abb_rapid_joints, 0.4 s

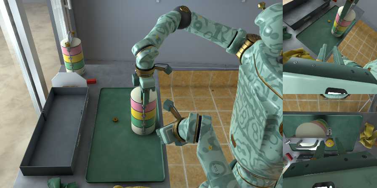R joints 119 22 -103 89 -104 103 -162, 515 -86 241, 0 0 -100, -23 97 0, 34. L joints 77 53 -56 129 104 -78 -147, 457 102 261, 34 -62 -71, -88 -48 0, 22. Torso joints 289. Base. Camera 545 688 906, -2 -77 -64, -100 2 0
T_ROB_R: MoveAbsJ [119.0,22.1,-102.8,88.8,-103.9,103.1,-161.7], vmax, fine, tool0;
T_ROB_R: g_MoveTo 34.2;
T_ROB_L: MoveAbsJ [77.5,53.5,-55.8,129.1,104.4,-78.3,-147.2], vmax, fine, tool0;
T_ROB_L: g_MoveTo 22.1;
Set_torso [289.4];
Set_base [0.0,0.0,0.0];

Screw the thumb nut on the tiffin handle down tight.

T_ROB_R: MoveAbsJ [119.1,22.0,-103.0,88.6,-103.7,103.1,-164.0], vmax, fine, tool0;
T_ROB_R: g_MoveTo 0.2;
Set_base [0.0,0.1,0.0];
